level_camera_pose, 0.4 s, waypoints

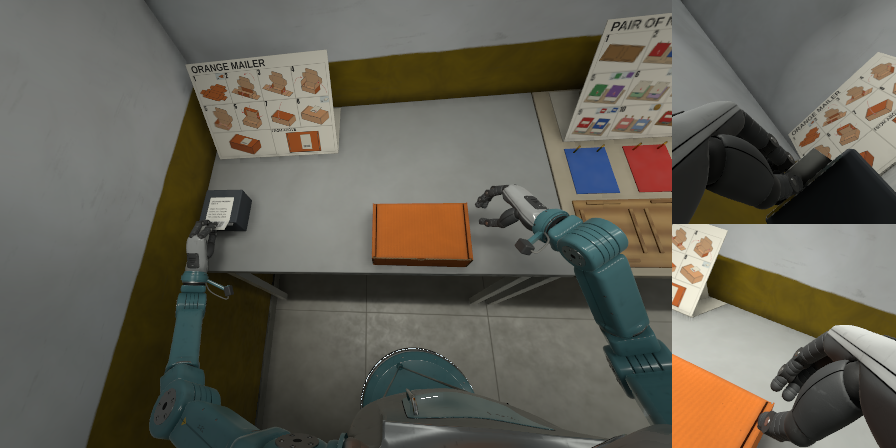R 240 671 288, -46 87 15, 3 -16 99, 23, tips 15 28 125, 21 66 126, 4 66 125. L -469 740 323, 4 47 88, -2 88 -47, 0, tips 15 -41 124, 20 -51 126, 4 -52 125. Base. Camera 1648, -14 91 38, 99 15 0
R560668322454587515503484599023t500500500i500500500m500500500 L383685331504547588498588453000t500500500i500500500m500500500 B500500500

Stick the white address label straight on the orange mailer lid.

Rt499499499 L383660333504547588498588453000t502484493i499515494m501506498
